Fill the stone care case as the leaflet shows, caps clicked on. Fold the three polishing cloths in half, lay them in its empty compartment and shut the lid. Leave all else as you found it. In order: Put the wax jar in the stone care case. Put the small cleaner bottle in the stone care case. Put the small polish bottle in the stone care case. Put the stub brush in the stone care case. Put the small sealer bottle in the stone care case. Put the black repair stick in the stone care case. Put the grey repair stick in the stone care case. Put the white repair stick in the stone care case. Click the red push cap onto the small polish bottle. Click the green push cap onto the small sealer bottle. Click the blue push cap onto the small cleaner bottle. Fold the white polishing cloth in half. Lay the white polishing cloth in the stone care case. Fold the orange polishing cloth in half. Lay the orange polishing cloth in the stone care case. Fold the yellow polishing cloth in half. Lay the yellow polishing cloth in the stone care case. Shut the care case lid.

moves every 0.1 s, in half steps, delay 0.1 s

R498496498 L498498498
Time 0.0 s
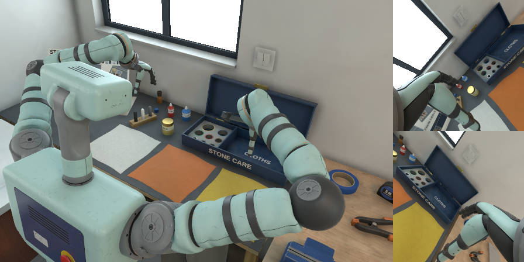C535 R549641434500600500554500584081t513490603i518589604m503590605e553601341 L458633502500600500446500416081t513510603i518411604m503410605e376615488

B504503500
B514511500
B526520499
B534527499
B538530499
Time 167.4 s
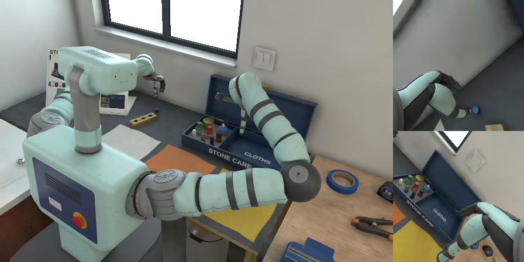C535 R547643461500600501554500584081t513490603i518589604m503590605e559621374 L459685590500600500458500409038t512486605i518436605m503436606e391649523

L477522522
L486516512
L493506505
hold
hold
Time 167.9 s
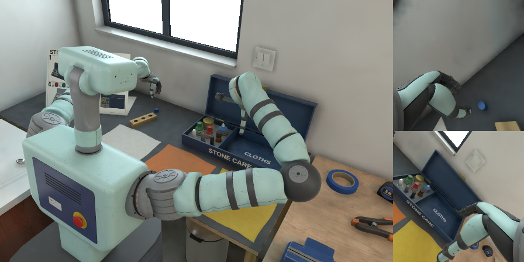C535 R547643461500600500554500584081t513490603i518589604m503590605e559621374 L455689594500600500458500409038t512486605i518436605m503436606e390651522

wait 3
L499496496
hold
L499496496
hold
hold
R498498498 L498498498
R500510500e503514508 L500512498e509522503
R500528502e505532509 L500530498e509554507
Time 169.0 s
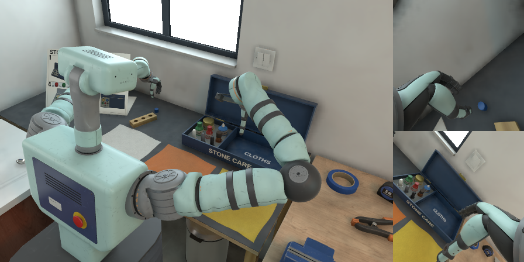C535 R547643461500600501554500584081t513490603i518589604m503590605e560622374 L455689594500600500458500409038t512486605i518436605m503436606e391653523

R500542502498500500500e507544509 L500546500e507572509
R500546502e509548507 L500550502498500500500e505574509
R500542498e509548505 L498542498e502572510
R497532494e507546507 L497528494502500500500e498566510
R495512493502500500500e507538509 Le500552512
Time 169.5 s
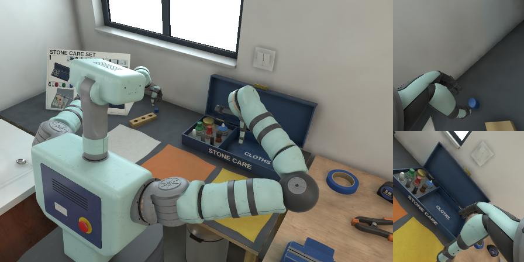C535 R547656462500600499554501584081t513490603i518589604m503590605e562634375 L456703594500600499458499409038t512486605i518436605m503436606e390673525

R495496493 L495492497
hold
hold
hold
hold
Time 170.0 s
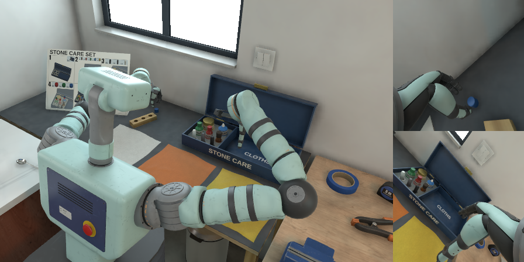C535 R547656461500600500554500584081t513490603i518589604m503590605e562636376 L455702594500600500458500409038t512486605i518436605m503436606e390675526

L500506498
L500510498
L499514496
L497518496
L497520496500498500500
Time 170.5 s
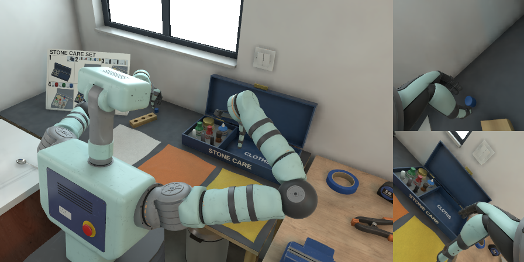C535 R547656461500600500554500584081t513490603i518589604m503590605e562637376 L456705593500600500458500409038t512486605i518436605m503436606e389677526

L499520496
L500518498
L500516498
L499510496
L499504496
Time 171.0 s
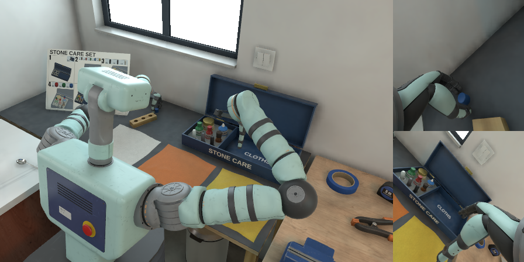C535 R547656461500600500554500584081t513490603i518589604m503590605e562637376 L456711593500600500459500409038t512486605i518436605m503436606e389680525

L498500498
hold
hold
Lt500495500i500504500m500505500
hold
Lt500494500i500504500m500505500
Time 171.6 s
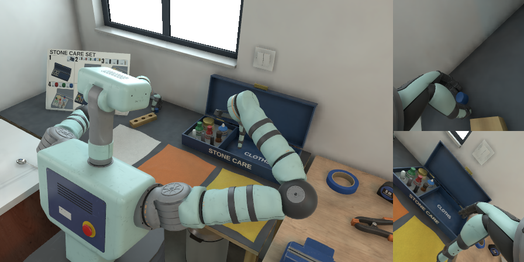C535 R547656461500600500554500584081t513490603i518589604m503590605e562637376 L456711593500600500459500409035t512484605i518437605m503436605e389680525

Lt500495500i500504500m500506500
Lt500495500i500504500m500506500
Lt500495500i500504500m500506500
Lt500495500i500504501m500506500
Lt500494499i500504500m500506499
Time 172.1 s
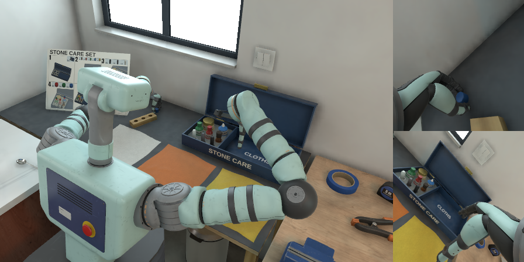C535 R547656461500600500554500584081t513490603i518589604m503590605e562637376 L456711593500600500459500409023t513479605i517443605m503443606e389680525

Li500505500m500506500
Lt500494500i500507500m500506500
Lt500501500m500505500
Lt500496499i500504499m500501499
Lt501486495i500509496m500503497
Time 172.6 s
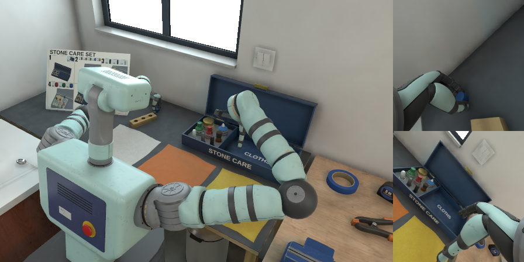C535 R547656461500600500554500584081t513490603i518589604m503590605e562637376 L456711593500600500459500409015t513476605i518446607m503450606e389680525

Lt502477491i499515493m501505496
Lt502477490i499516493m501507496
Lt502478491i499517493m501508497
hold
hold
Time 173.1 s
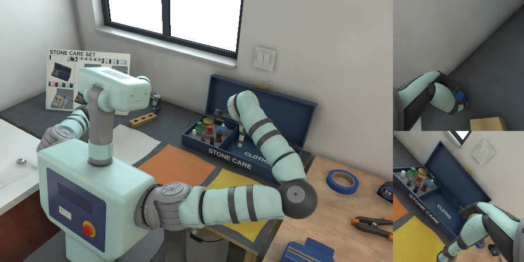C535 R547656461500600500554500584081t513490603i518589604m503590605e562637376 L456711593500600500459500409012t513473604i517447605m504450605e389680525

L499482496
L499460496
L501436496
L503422493
L509422491
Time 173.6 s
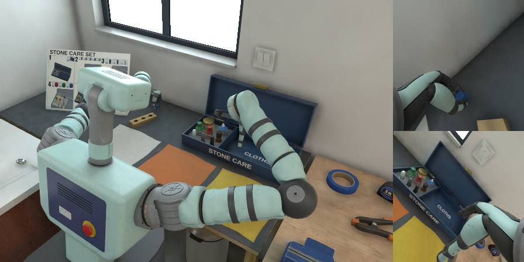C535 R547656461500600500554500584081t513490603i518589604m503590605e562637376 L456702593500600500459500409012t513473604i517447605m504450605e390674526

L516430485500502500500
L529446475500506500500
L541460465500510500500
L552472458500510500500
L561482452500512500500
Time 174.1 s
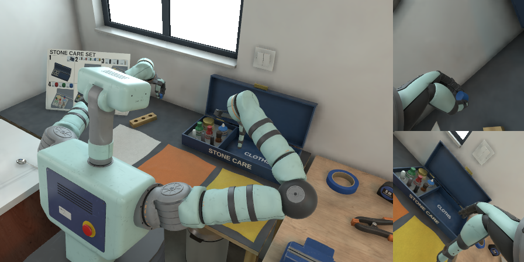C535 R547656461500600500554500584081t513490603i518589604m503590605e562637376 L464687587500600500454500411012t513473604i517447605m504450605e397669527

L565486449500512500500
L565488447500512500500
L563486448500512498500
L563486448500512498500
L563486448500512500500
